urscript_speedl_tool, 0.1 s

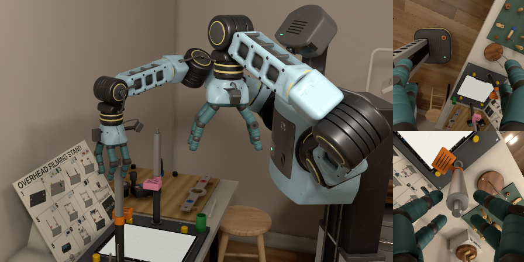R -208 488 1197, 0 100 0, 58 0 -82, 37, tips 19 -27 131, 19 26 131, -19 24 130, -19 -24 130. L 69 308 936, 0 100 0, -99 0 -11, 112, tips 19 66 131, 19 -66 131, -19 -66 131, -19 66 131. Base. Camera 820, 1 29 96, 100 -4 0

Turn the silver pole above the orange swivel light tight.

speedl(in_tool([0.004, 0.032, -0.002, -0.05, 0.01, -2.06]), a=5) # right
rq_move(172) # right
set_thumb([0.000, 0.000, 0.000]) # right
set_index([0.000, 0.000, 0.000]) # right
set_middle([0.000, 0.000, 0.000]) # right
set_ring([0.000, 0.000, 0.000]) # right
speedl(in_tool([0.000, 0.000, 0.000, 0.00, 0.00, 0.00]), a=5) # left
rq_move(0) # left
set_thumb([0.000, 0.000, 0.000]) # left
set_index([0.000, 0.000, 0.000]) # left
set_middle([0.000, 0.000, 0.000]) # left
set_ring([0.000, 0.000, 0.000]) # left
set_base([0.000, 0.000, 0.00])
